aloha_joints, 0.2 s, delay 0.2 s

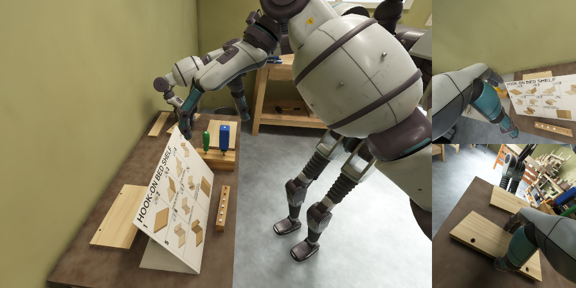R joints 77 58 -76 56 109 -98 -137, 615 -580 26, 0 0 -100, -67 74 0, 78, tips 21 10 153, 30 108 155, 6 109 154. L joints 91 37 -49 111 53 -105 54, 713 124 470, 0 0 -100, -100 0 0, 119, tips 22 14 152, 30 -130 154, 6 -130 154. Torso joints 520. Base. Camera 878 495 727, -32 -72 -62, -92 39 1
[1.596, 0.639, -0.848, 1.931, 0.927, -1.841, 0.935, 1.00, 0.022, 0.014, 0.152, 0.030, -0.130, 0.154, 0.006, -0.130, 0.154, 1.344, 1.004, -1.334, 0.972, 1.909, -1.710, -2.395, 0.66, 0.021, 0.010, 0.153, 0.030, 0.108, 0.155, 0.006, 0.109, 0.154, 0.520, 0.000, 0.000, 0.000]

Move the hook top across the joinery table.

[1.596, 0.638, -0.849, 1.930, 0.926, -1.841, 0.935, 1.00, 0.022, 0.014, 0.152, 0.030, -0.130, 0.154, 0.006, -0.130, 0.154, 1.338, 0.996, -1.333, 0.959, 1.905, -1.705, -2.403, 0.53, 0.025, 0.059, 0.142, 0.029, 0.075, 0.150, 0.006, 0.091, 0.152, 0.520, 0.000, 0.000, 0.000]
